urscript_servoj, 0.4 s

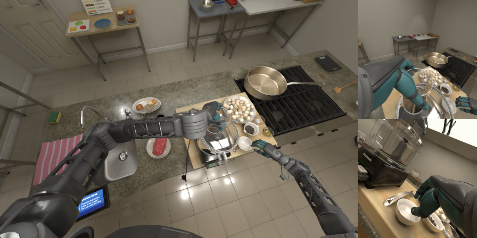R joints 7 56 -33 55 -22 60 58, 454 -453 1062, 35 42 -84, 53 64 55, 26, tips 15 26 124, 21 67 125, 4 68 125, -12 68 122. L joints 54 18 -69 114 22 -74 100, 475 -137 1368, 5 -62 -78, -100 -7 -1, 89, tips 14 7 125, 21 -100 126, 4 -95 126, -13 -93 122. Torso joints 708. Base. Camera 219 10 1850, 41 7 -91, 17 -99 0
servoj([0.1158, 0.9735, -0.5764, 0.9587, -0.3804, 1.0476, 1.0059]) # right
rq_move(185) # right
set_thumb([0.015, 0.026, 0.124]) # right
set_index([0.021, 0.067, 0.125]) # right
set_middle([0.004, 0.068, 0.125]) # right
set_ring([-0.012, 0.068, 0.122]) # right
servoj([0.9352, 0.3088, -1.1964, 1.9953, 0.3911, -1.2989, 1.7420]) # left
rq_move(18) # left
set_thumb([0.014, 0.007, 0.125]) # left
set_index([0.021, -0.100, 0.126]) # left
set_middle([0.004, -0.095, 0.126]) # left
set_ring([-0.013, -0.093, 0.122]) # left
set_torso([0.708])
set_base([0.000, 0.000, 0.0000])

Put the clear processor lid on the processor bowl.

servoj([0.1155, 0.9739, -0.5762, 0.9595, -0.3801, 1.0472, 1.0061]) # right
rq_move(184) # right
set_thumb([0.015, 0.025, 0.124]) # right
set_index([0.021, 0.068, 0.125]) # right
set_ring([-0.012, 0.068, 0.121]) # right
servoj([0.9445, 0.3348, -1.1879, 1.9787, 0.4719, -1.2162, 1.6497]) # left
rq_move(58) # left
set_thumb([0.013, -0.018, 0.128]) # left
set_index([0.021, -0.083, 0.129]) # left
set_middle([0.004, -0.084, 0.125]) # left
set_ring([-0.013, -0.091, 0.123]) # left
set_base([0.000, 0.000, -0.0003])
